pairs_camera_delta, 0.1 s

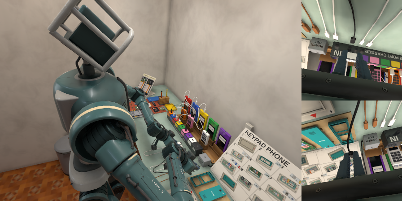R 220 322 797, 65 51 56, -33 -48 81, 9. L 152 257 969, 65 51 57, -33 -49 81, 22. Base. Camera 1584, 3 -86 -51

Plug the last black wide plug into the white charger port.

R: position x=+1 y=+1 z=-6 rotation rx=-0.1 ry=+0.1 rz=+0.0 grip=-8 | L: position x=+4 y=+16 z=+12 rotation rx=-0.2 ry=+0.1 rz=+0.1 | base forward=+0 left=+0 turn_left=+0.0
